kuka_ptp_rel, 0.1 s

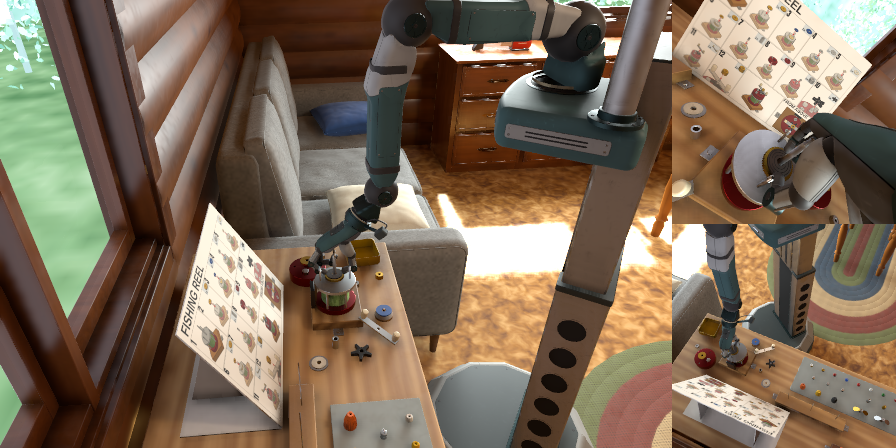R joints -40 78 102 -37 10, 423 334 96, -6 8 -100, 84 54 -1, 21, tips 16 20 106, 18 68 107, 7 44 74. Torso joints 939. Base. Camera -72 1126 839, 44 -72 -54, -86 -51 -1

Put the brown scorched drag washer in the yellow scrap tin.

GRIP(4.9)
SET_thumb({thumb_x 0.5, thumb_y 3.1, thumb_z -0.6})
SET_index({index_x 0.7, index_y -3.4, index_z -0.6})
SET_middle({middle_x 0.0, middle_y 0.0, middle_z -1.6})
